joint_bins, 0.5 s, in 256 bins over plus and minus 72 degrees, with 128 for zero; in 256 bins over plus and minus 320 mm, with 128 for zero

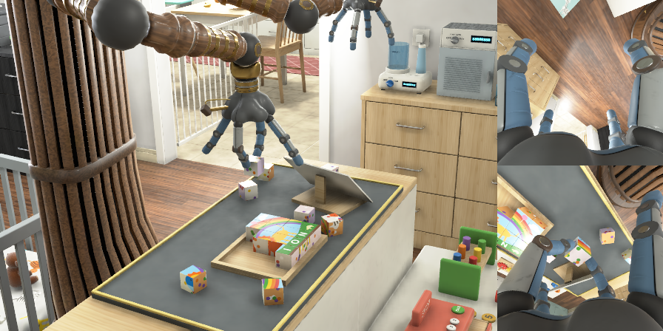R joints 46 89 -112 126 74 -73 -3, 521 -148 163, 2 0 -100, 7 100 0, 36, tips 0 -27 179, 133 0 168, 0 28 180, -132 0 168. L joints 14 65 60 81 -58 -112 9, 574 756 289, 0 0 -100, 0 -100 0, 195, tips 0 110 179, 110 0 179, 0 -110 179, -110 0 179. Torso joints 467. Base. Camera 1180 -1656 801, -38 85 -37, 92 39 -4

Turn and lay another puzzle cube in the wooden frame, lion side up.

155 128 113 125 118 142 105 28 128 128 128 128 128 128 128 128 128 128 128 128 128 128 128 128 128 128 128 255 128 128 128 128 128 128 128 128 128 128 128 128 127 128 128 128
